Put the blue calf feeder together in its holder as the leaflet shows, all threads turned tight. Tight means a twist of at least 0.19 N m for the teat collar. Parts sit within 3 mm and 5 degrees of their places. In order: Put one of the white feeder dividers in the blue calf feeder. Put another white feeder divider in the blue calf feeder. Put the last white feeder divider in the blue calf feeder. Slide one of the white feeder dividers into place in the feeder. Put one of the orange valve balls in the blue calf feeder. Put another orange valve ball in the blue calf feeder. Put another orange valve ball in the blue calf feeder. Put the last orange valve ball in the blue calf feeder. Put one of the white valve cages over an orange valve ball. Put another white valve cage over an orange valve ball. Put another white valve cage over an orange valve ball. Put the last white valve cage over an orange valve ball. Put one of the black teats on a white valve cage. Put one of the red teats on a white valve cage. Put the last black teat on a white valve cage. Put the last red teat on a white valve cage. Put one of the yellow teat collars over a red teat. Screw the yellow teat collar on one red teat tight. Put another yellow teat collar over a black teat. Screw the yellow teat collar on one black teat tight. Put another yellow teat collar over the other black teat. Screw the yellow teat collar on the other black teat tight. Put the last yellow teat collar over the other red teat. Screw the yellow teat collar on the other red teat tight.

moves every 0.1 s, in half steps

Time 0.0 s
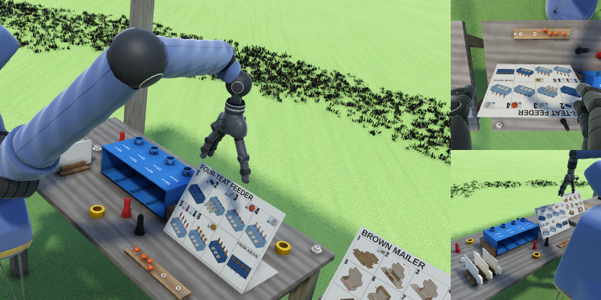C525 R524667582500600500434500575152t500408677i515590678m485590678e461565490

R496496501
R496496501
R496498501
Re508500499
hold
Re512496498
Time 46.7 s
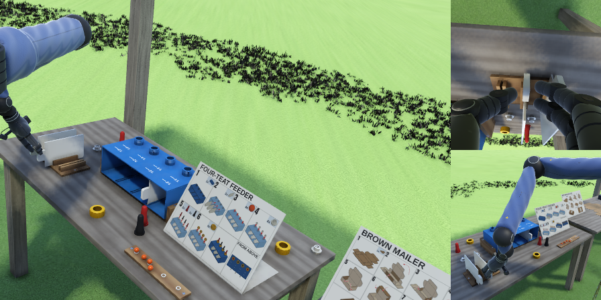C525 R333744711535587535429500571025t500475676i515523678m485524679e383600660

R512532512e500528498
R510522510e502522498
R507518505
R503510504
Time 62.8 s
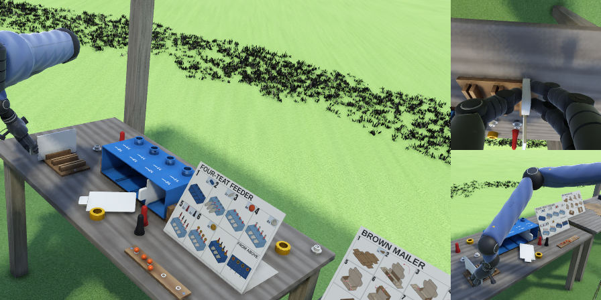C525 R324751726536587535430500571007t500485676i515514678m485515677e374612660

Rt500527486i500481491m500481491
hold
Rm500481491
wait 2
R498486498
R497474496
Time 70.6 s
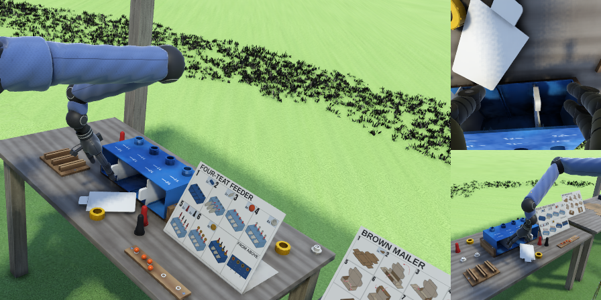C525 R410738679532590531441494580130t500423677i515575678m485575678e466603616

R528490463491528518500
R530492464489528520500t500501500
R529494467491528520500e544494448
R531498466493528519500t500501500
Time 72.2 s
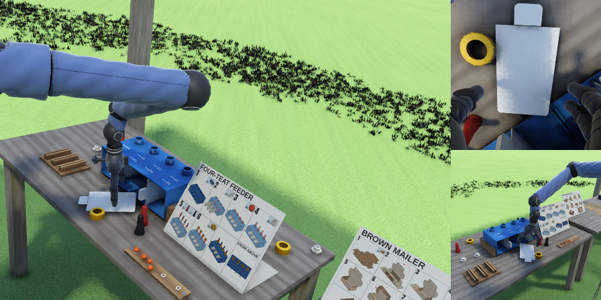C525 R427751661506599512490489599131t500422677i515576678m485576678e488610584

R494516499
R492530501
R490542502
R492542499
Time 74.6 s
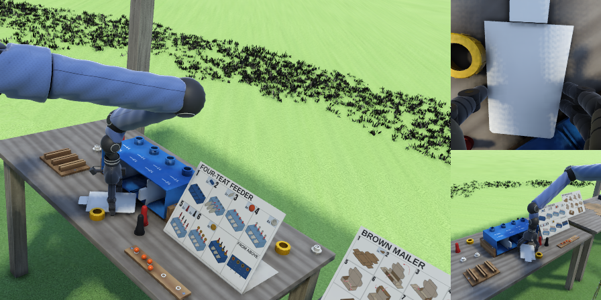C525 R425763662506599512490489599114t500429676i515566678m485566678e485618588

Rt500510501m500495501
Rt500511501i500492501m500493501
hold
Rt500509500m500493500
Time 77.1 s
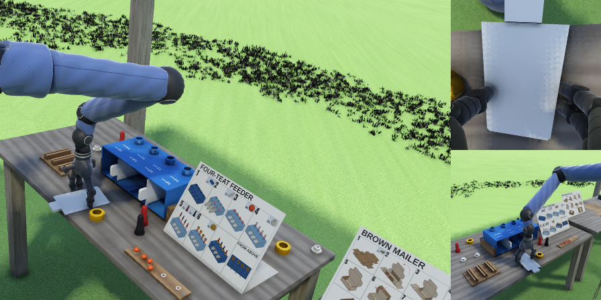C525 R393765664502600502436500577097t500438676i515557678m485558678e467619613

R468500489498480500500
R478500492498486502500
R489500496500494502500
hold
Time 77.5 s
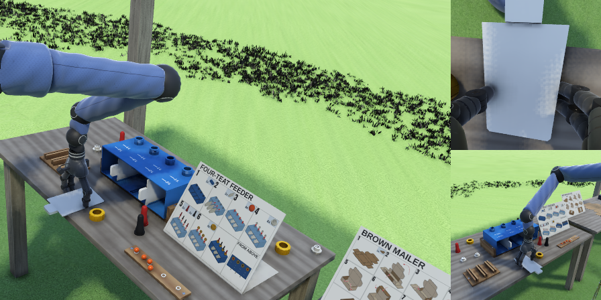C525 R388765662502600501428500569097t500438676i515557678m485558678e465619615

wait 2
Rt500505500i500497500m500497500
Rt500501500i500500501m500500501
Rt500498500i500502500m500502500
Rt500497500i500503500m500503500
Rt500496500i500504500m500504500
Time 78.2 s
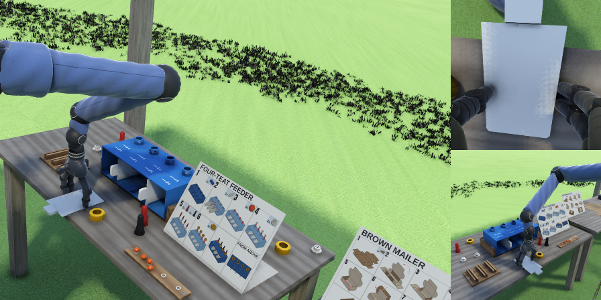C525 R388765662501600501428500569100t500437676i515559678m485559678e465619615

Rt500492500i500509500m500508500
Rt500485500i500518499m500514500
Rt500484500i500519499
Rt500485499i500510499
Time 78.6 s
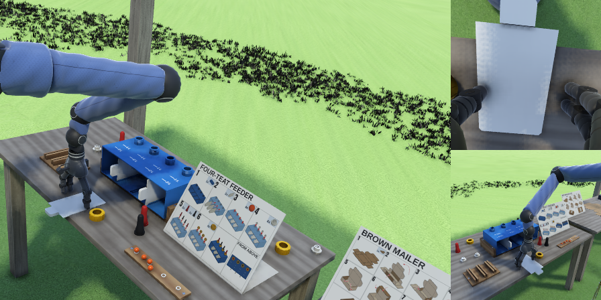C525 R388765662501600501428500569126t500424677i515575678m485572679e465619615

Ri500501500
Rt500494498i500497500
Rt500498499i500497500
Rt500500499
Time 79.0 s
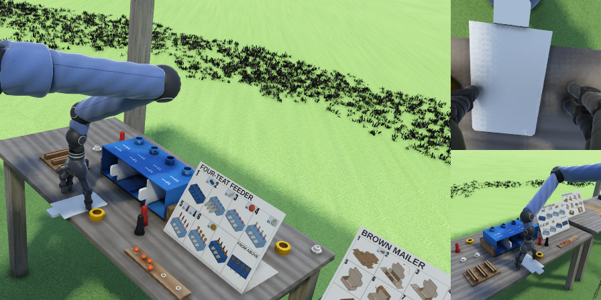C525 R388765662501600501428500569137t500415675i515575678m485574678e465619615

Rt500502500
Rt500504501
Rt500505501
Rt500506501
Rt500506501
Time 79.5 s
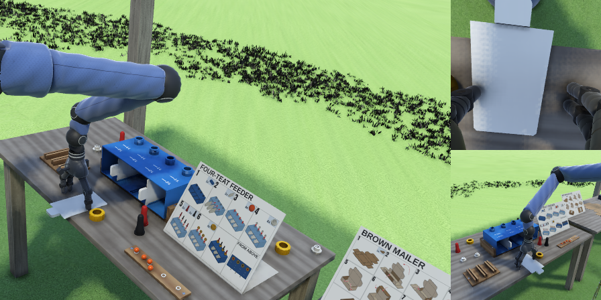C525 R388765662501600501428500569133t500419675i515574678m485574678e465619615

Rt500505501
Rt500505502
hold
R498496498
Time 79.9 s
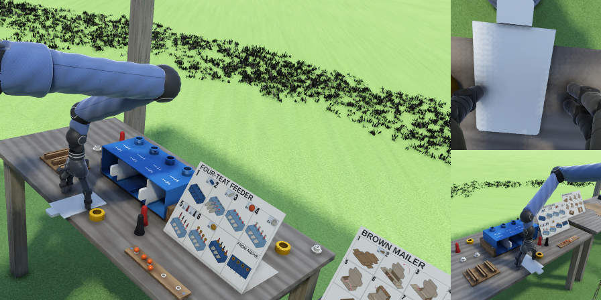C525 R388765662501600501428500569129t500422677i515574678m485574678e465619615

R498488498t500504501
R498476498
R498454498t500501500
R497432496502500502500t500499499e518460489
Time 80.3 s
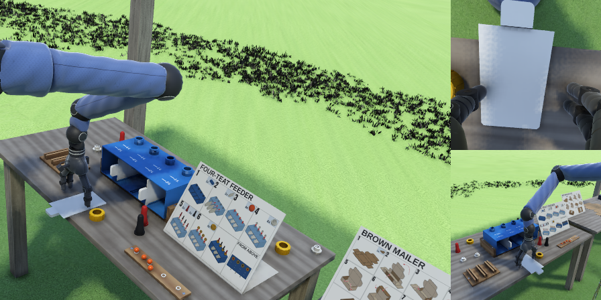C525 R389760662501600501428500569126t500426677i515574678m485574678e466616614

R496418489507500503500t500498499e530450476
R496414478511500506500e547456453
R496424466520500511500e564468424
R494444456525502514500t500505500i500494500m500496500e572490402
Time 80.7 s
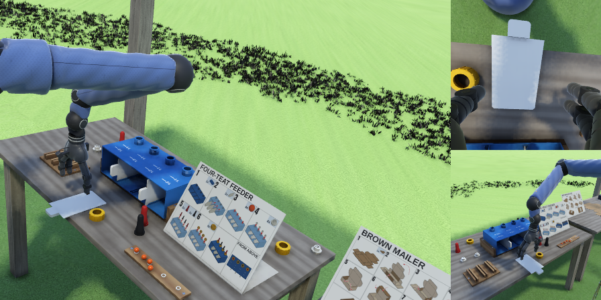C525 R388744659498600509428492569127t500424677i515574678m485574678e476606604

R494468452527502518500t500512500i500487500m500489500e573514384
R493484450531502517500t500512500i500487500e574532367
R493498450532504519500i500487500m500489500e564544357
R491506451532506519500t500504500i500487500m500489500e559550350
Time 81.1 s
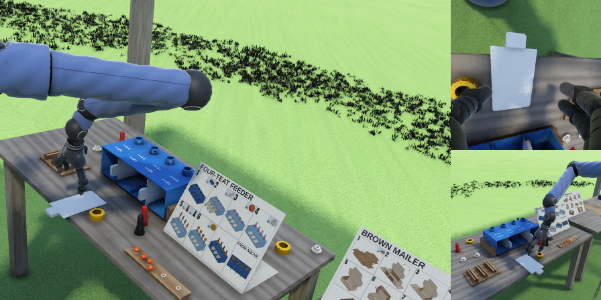C525 R387738648485593532432466566103t500436677i515561678m485563678e490611579

R491512451532506519500t500504500i500487500m500489500
R493516450532506519500t500506500i500488500m500489500
R495518450532506519500t500508500i500488500m500489500
R496520452532506519500t500509500i500488500m500488500
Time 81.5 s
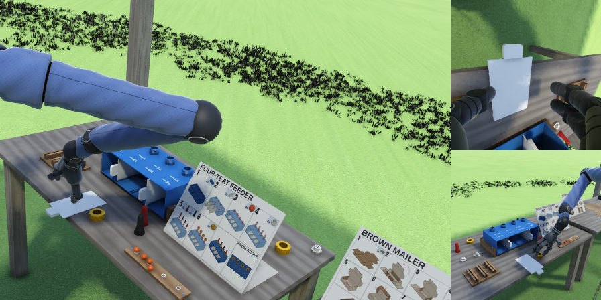C525 R385741638475582552441444559083t500442677i515546678m485550678e498623549

R496524454531506517500t500509500i500488500m500488500
R496528456531508517500t500511500i500488500m500488500e498546417
R496530456532508519500t500512500i500495500m500488500e492546441
R494530456532510519500t500512500i500495500m500494500e487556449
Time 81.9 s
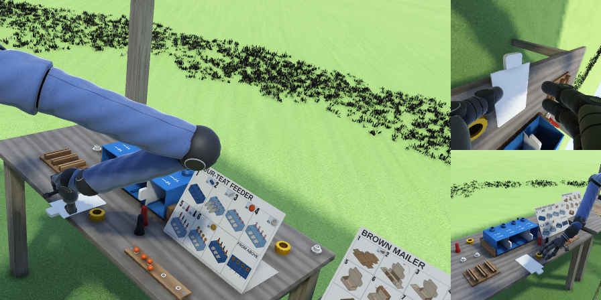C525 R384746630469565569453426548057t500454677i515533678m485536678e498633532

R494534452532510519500t500512500m500495500e480566457
R492534453532510519500t500501500i500498500m500498499
R490534457532512519500t500503499i500496499m500494499
R489538459530512521500t500501500i500500501m500499500
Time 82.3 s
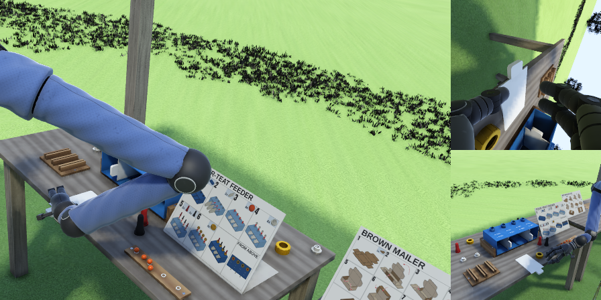C525 R383752621467544584468412534046t500462677i515530678m485531678e493648525

R488538464530512521500t500505500i500498500m500498500
R486538468530512519500t500503500i500501500m500501500
R484540476528512521500t500501500i500499500m500499500e443600500
R481544485528514521500t500504499i500497499m500497499e434604503
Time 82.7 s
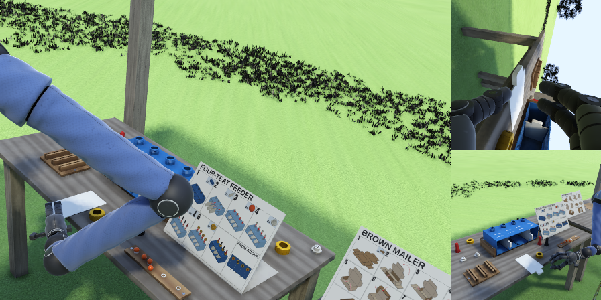C525 R381760615469520593485403516041t500466676i515530678m485530678e483667523

R476544502526512520500t500502500i500501500m500501500e426604493
R474544523521512517500e425598475
R477536532515510514500e436578469
R483526529507506507500e456550471
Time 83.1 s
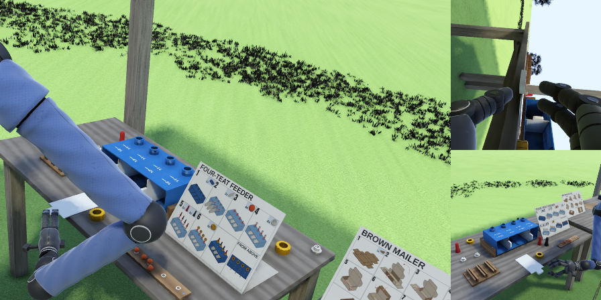C525 R377768618475503597498400502039t500468676i515530678m485530678e468687520

R489512520502502502500e476524480
hold
R498500500500500500500
hold
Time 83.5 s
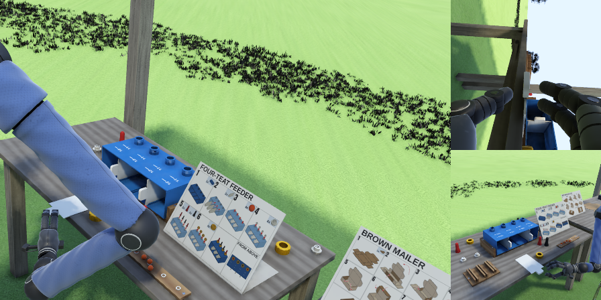C525 R376770621476500597500400500040t500468676i515530678m485530678e465690517

hold
hold
R497496505
R494496513500502500500
R490496526
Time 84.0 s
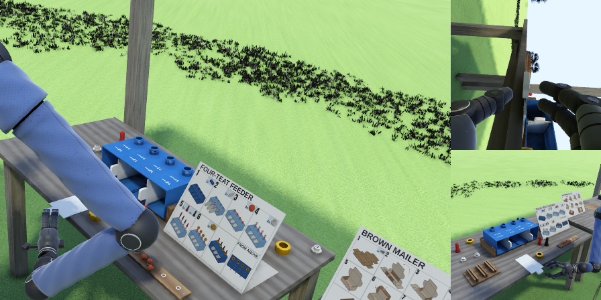C525 R375770623477500597500400500040t500468676i515530678m485530678e465690518

R487496533
R488496537500502500500
R490496534
R491496530
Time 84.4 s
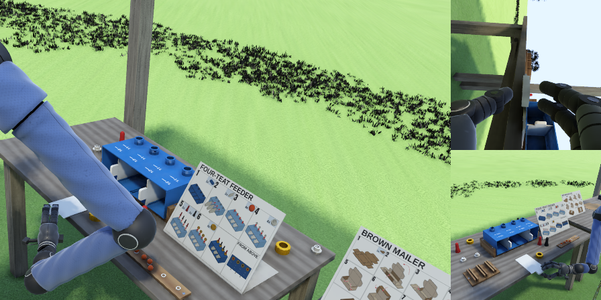C525 R373770631478500597501400500040t500468676i515530678m485530678e463692521

R492496524
R493498517
R494498511
hold
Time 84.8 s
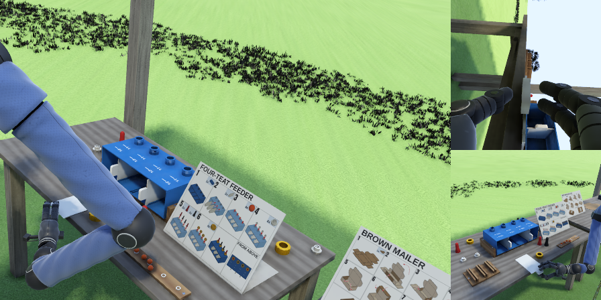C525 R372770635478500598501400500040t500468676i515530678m485530678e462693523

hold
R498498500t500504500i500497500m500496500
Ri500496500e503496508
Rt500504500i500496500m500496500
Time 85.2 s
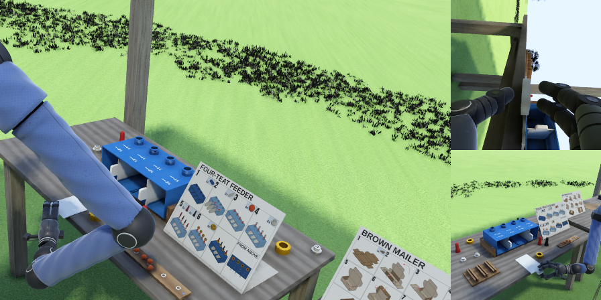C525 R372770635478500597501400500035t500471676i515528678m485528678e462693524

R498498498t500504500i500496500m500496500
Rt500504500i500496500m500496500
Rt500504500i500496500m500496500
Rt500504500i500496500m500496500
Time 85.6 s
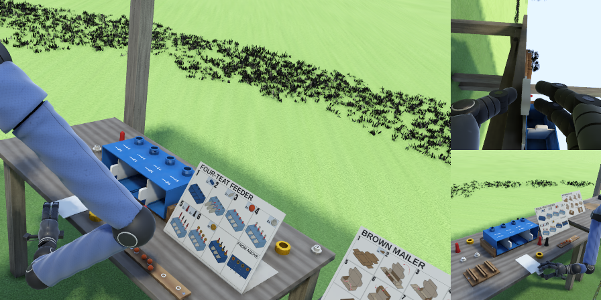C525 R372770635478500597501400500025t500475676i515524678m485523678e462693525

Rt500504500i500496500m500496500
Rt500504500i500496500m500496500
Rt500504500i500496500m500496500
Rt500504500i500496500m500496500
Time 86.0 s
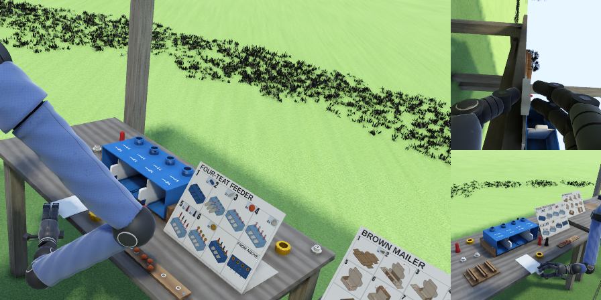C525 R372770635478500597501400500016t500480676i515519678m485519678e462693525

Rt500504500i500496500m500496500
Rt500504500i500496500m500496500
Rt500499500i500496500m500496500
Ri500496500m500499500
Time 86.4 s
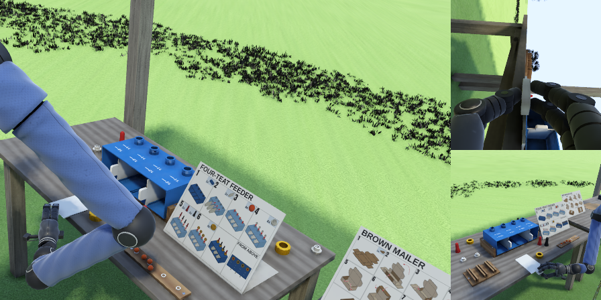C525 R372770635478500597501400500010t500482676i515515678m485515678e462693524

Rt500505498i500497499m500497499
Rt500516493i500490495m500489495
Rt500525488i500482491m500482491
Rt500526487i500480491m500480491
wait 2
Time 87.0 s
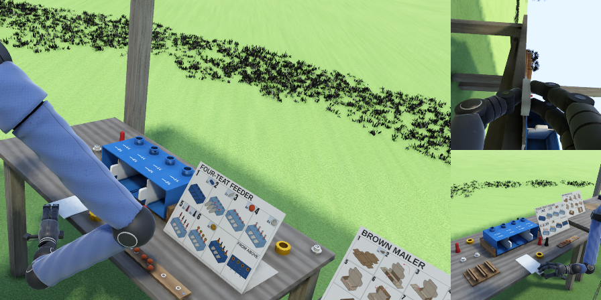C525 R372770635478500597501400500005t500485675i515514677m485514677e462693525

R498486498
R498474498500500498500t500524488
R502460500495500495500
R506450501490500492500
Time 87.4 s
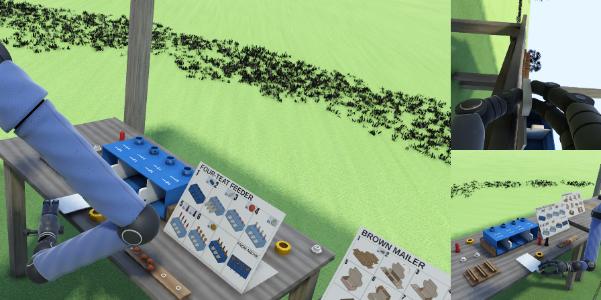C525 R373764635478503598498400503005t500486675i515514677m485513677e465690524

R513452502485500484500
R514464502480498479500e553438503
R516474501478498477500e552438505
R516480501475498476500e545442502
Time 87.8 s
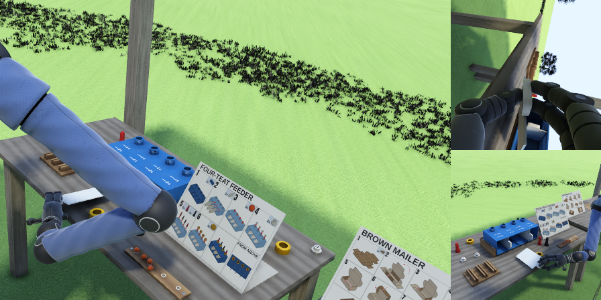C525 R376758636479522595483403518005t500486675i515514678m485513677e475678524

R516482501475498474500e539444501
R518482501475498474500
R516484501474498476500
R516484501474500476500
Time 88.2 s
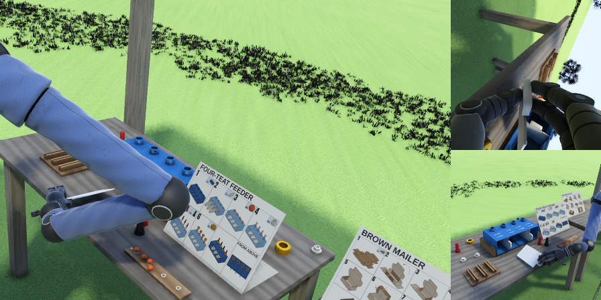C525 R381755636484543589466413536005t500486675i515514677m485514677e483667524

R517482503475500474500
R517484503475498474500
R515484504474498476500e521462525
R515484504473500474500e519464529
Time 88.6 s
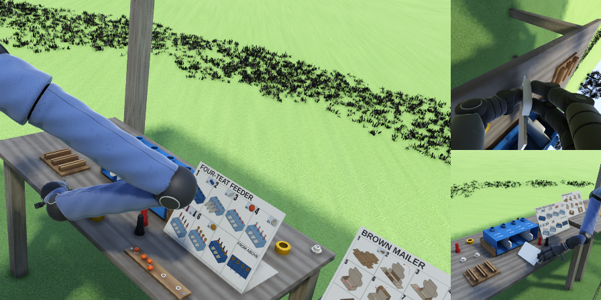C525 R384753636492560580452427550005t500486675i515514677m485514677e487660528

R517484503473500474500e515468530
R514484502475500476500e514468532
R514486502475498476500
R513488502476498478500e512462547
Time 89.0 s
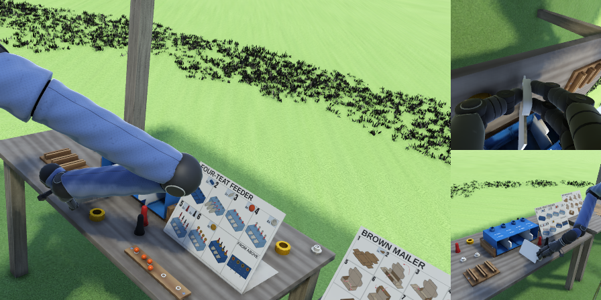C525 R389751637506575566439451562005t500486675i515514677m485514677e489654535

R509490503480500481500e510468545
R504492501486500488500e505480530
R504494499490500490500e501490518
R501496496490500492500
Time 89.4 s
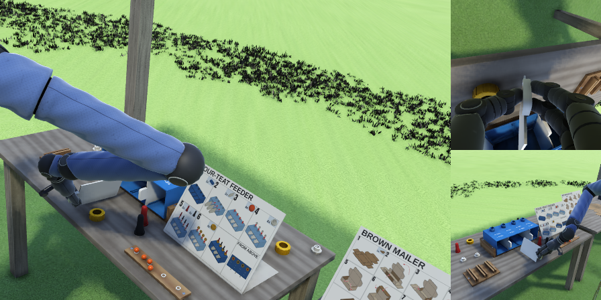C525 R391750637513580559435462566005t500486675i515514677m485514677e490650543

R498496498491500493500e491508520
R504496499490500492500e488514526
R502498500490500492500
R500500498491500493500e475534529
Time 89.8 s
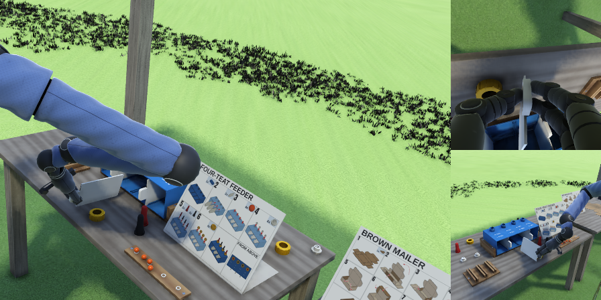C525 R392749637517583554432470567005t500486675i515514677m485514678e487654548

R502500498491502493500
R506494499492502491500
R496498499493502493500e473512568
R489502498491502495500e480476605
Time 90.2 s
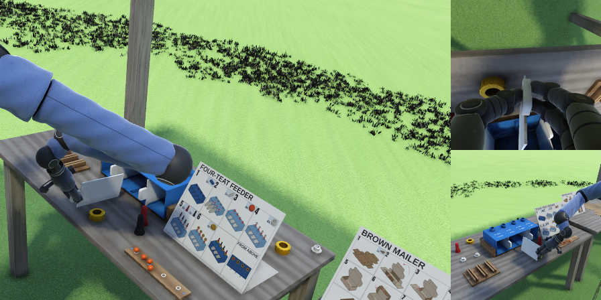C525 R392748637520584550431476568005t500486675i515514677m485514678e482659558

R498500502490502492500e481456623
R511496502490502490500e479442621
R498496502e476430620
R488500500493500495500e472420619
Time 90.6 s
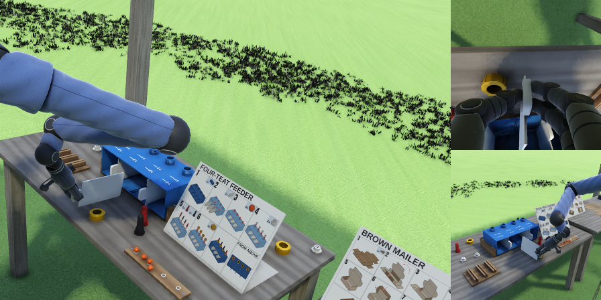C525 R393748638524585547430482569005t500486675i515514677m485514678e477648582

R493500497491500493500e468412617
R510494496490502492500e466400609
R518492497492504491500e468414587
R512494498493502493500e473442557
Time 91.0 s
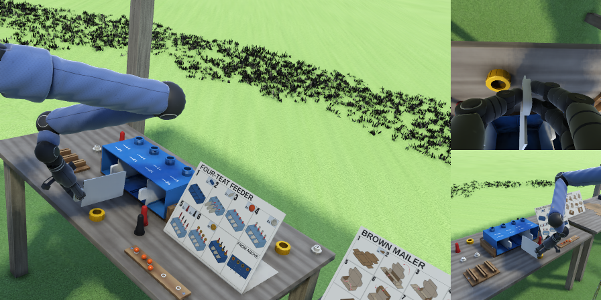C525 R395747638528586543429488570005t500486675i515514677m485514678e470629605

R503498495493502493500e475470543
R501496496493502493500e478480534
R500496498493502493500e479480532
R500496500493500493500t500523489i500479490m500479490e472470537
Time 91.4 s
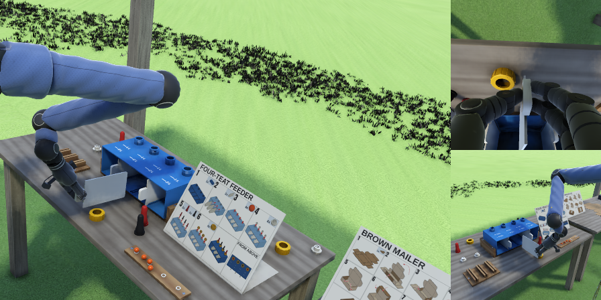C525 R397747637532587539429494571005t500486675i515514677m485514678e465623614

R502494500492500491500e467464544
R502494500
hold
R497496496500500498500
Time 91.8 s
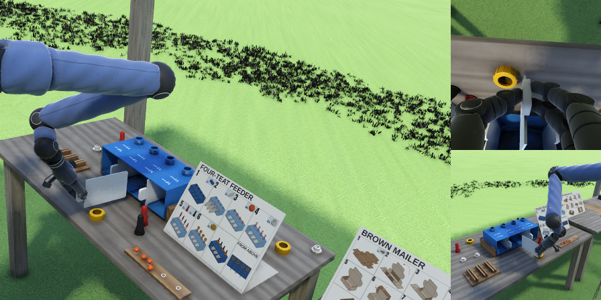C525 R398746638535587536429499571005t500486675i515514677m485514678e460618620

hold
hold
hold
hold
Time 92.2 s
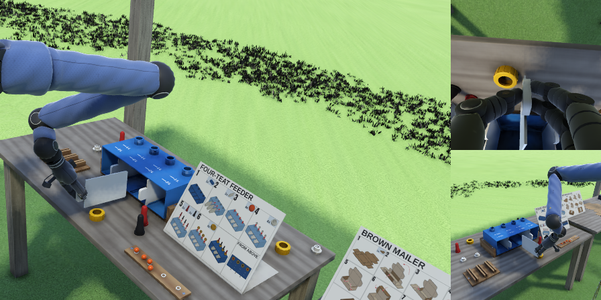C525 R398746638535587536429500570005t500486675i515514677m485514678e459618621

hold
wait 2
R498498500e500488502
R501500504504500499500e497478509
R503500508506500499500e501482504
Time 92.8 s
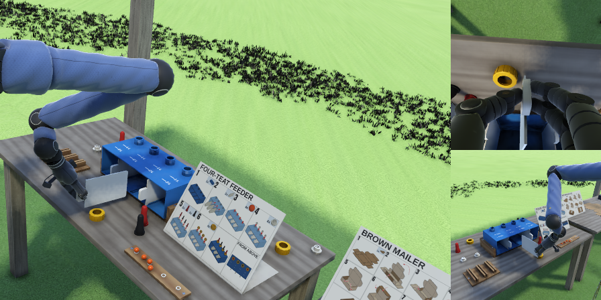C525 R398747638535586537429499570005t500486675i515514677m485514678e458616623

R505502507506498499500e506486497
R507502507506498499500e514492489
R508502509508498499500
R505502505506498499500
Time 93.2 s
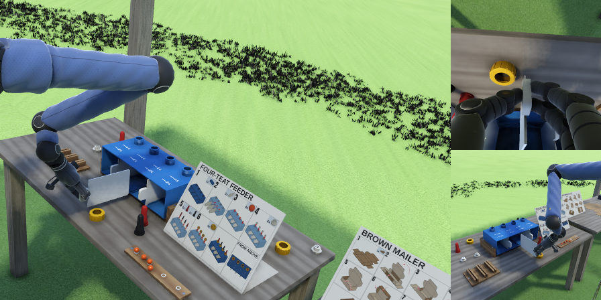C525 R400748641535584541428496570005t500486675i515514677m485514678e459615622

R502500502504498499500
R500498500
hold
hold
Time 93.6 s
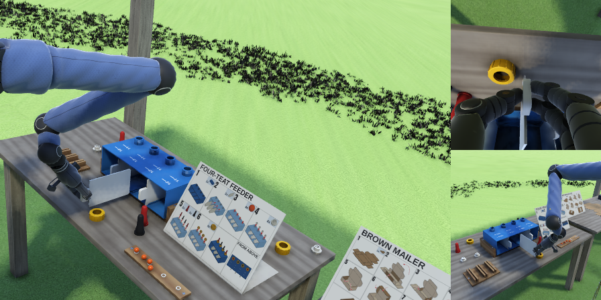C525 R401748641535584543428495569005t500486675i515514677m485514678e460615621

R498496502
R503496506
R508496509
R512496512
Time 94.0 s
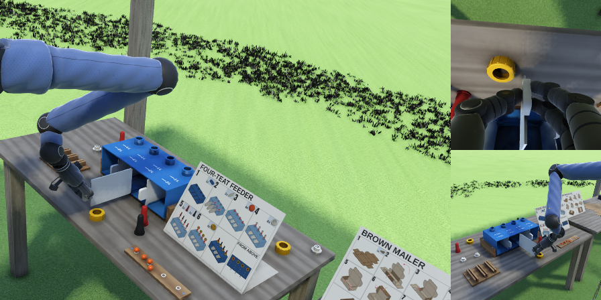C525 R403748643535584543428495569005t500486675i515514677m485514678e462614619

R515496518
R520496521
R525496528
R533496537e557512429
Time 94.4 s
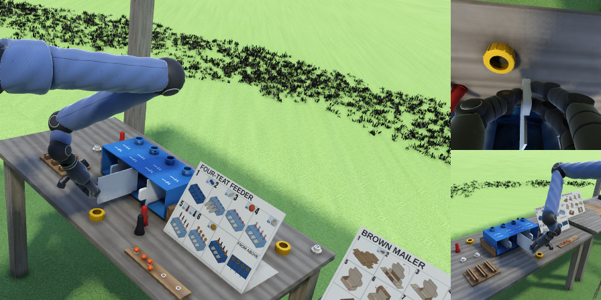C525 R408748649535583542428495569005t500486675i515514677m485514678e467612614

R542494545e572530402
R551496548e565520409
R551494550e546494437
R552494552e535482453
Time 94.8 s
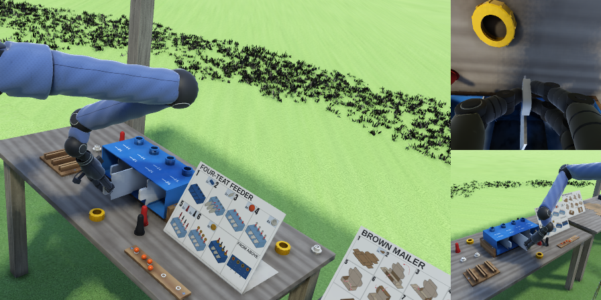C525 R420748660535584542428496569005t500486675i515514677m485514678e478615599

R550494552e526478465
R547496551e523482470
R545496547e518486475
R541494539e517486479
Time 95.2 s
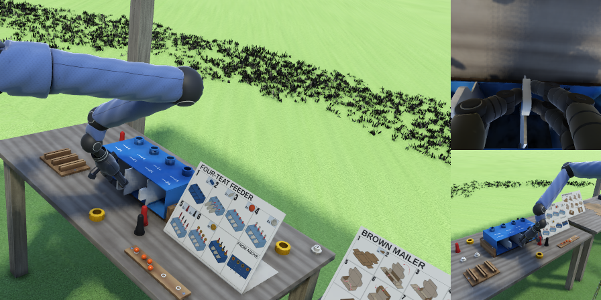C525 R431748671535584542428496569005t500486675i515514677m485514678e482611594

R532494531e510490486
R522496523e507494491
R515496516
R508496509
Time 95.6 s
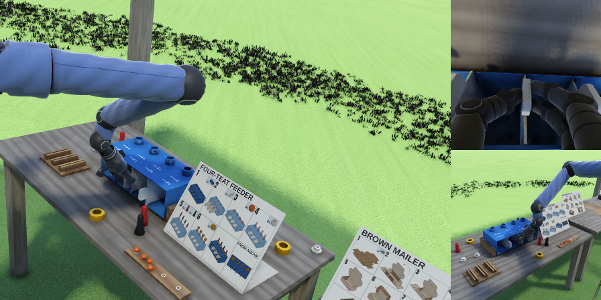C525 R436748676535584542428495569005t500486675i515514677m485514678e484610592

R503496506
R500496502
R500496500
hold
